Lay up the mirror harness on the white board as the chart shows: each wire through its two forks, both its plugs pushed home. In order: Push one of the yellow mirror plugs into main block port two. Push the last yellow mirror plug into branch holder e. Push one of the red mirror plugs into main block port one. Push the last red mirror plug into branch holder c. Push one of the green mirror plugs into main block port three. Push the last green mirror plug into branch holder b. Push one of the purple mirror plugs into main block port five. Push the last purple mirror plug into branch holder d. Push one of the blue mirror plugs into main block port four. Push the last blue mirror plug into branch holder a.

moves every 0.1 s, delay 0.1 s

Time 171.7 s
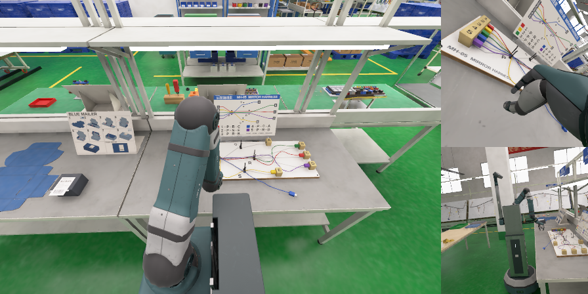C546 R495698368501600500529500596014t515527624i515567626m506544574e485558328 E408546

R501500500 B458500498
B450500497
B443500497
B437500496
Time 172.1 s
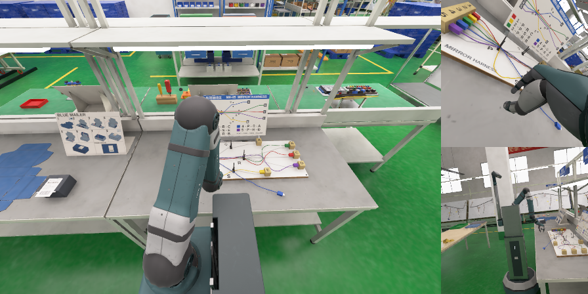C546 R495698368501600500529500596014t515527624i515567626m506544574e483558328 E408546

B433500496
B431500496
B429500496
B428500495
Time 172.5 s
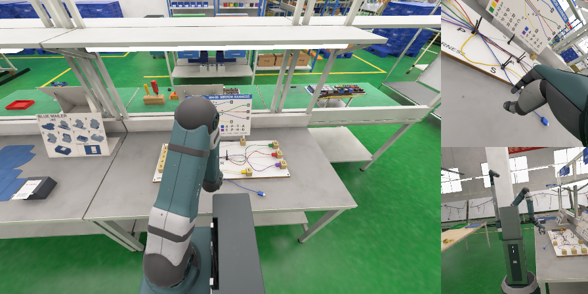C546 R494698368501600500529500596014t515527624i515567626m506544574e482558328 E408546

B429501495
B432500496
B436500498
B442500498
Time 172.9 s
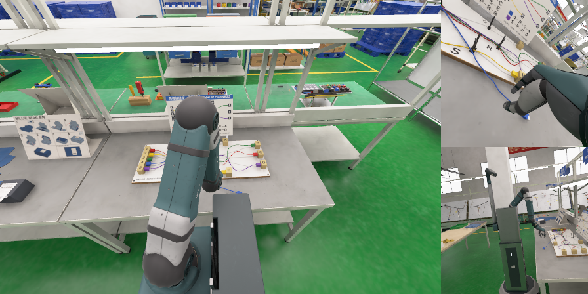C546 R494698368500600500529500596014t515527624i515567626m506544574e482558328 E408546

B449500496
B456500497
B464500498
B473500498
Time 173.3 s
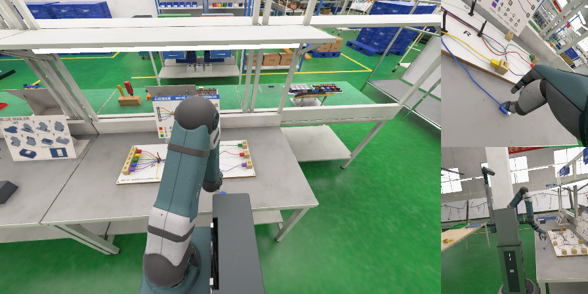C546 R494698368500600500529500596014t515527624i515567626m506544574e483558328 E408546

B483500499
hold
hold
hold
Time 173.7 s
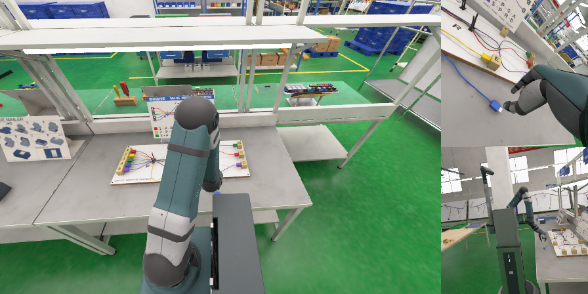C546 R494698368500600500529500596014t515527624i515567626m506544574e485558328 E408546

R500510500500502501500t500496500i500503500 B499500500
R501521501501504503500
R500531501501505503500
R499534501501505503500
